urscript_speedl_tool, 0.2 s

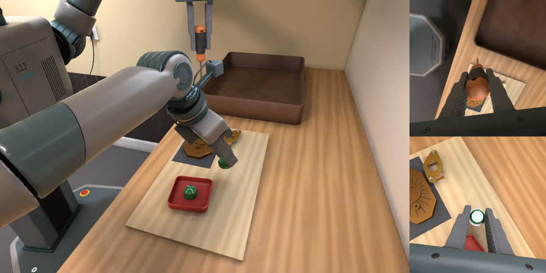R 41 369 439, 41 87 28, 57 0 -82, 27. L -17 206 754, 0 100 0, 98 0 19, 33. Base. Camera 1256, -1 58 81, 100 2 0

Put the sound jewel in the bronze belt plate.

speedl(in_tool([0.046, -0.160, 0.023, 0.32, 0.00, -0.59]), a=5) # right
rq_move(207) # right
speedl(in_tool([0.000, 0.000, 0.000, 0.00, 0.00, 0.00]), a=5) # left
rq_move(255) # left
set_base([0.000, 0.000, 0.00])
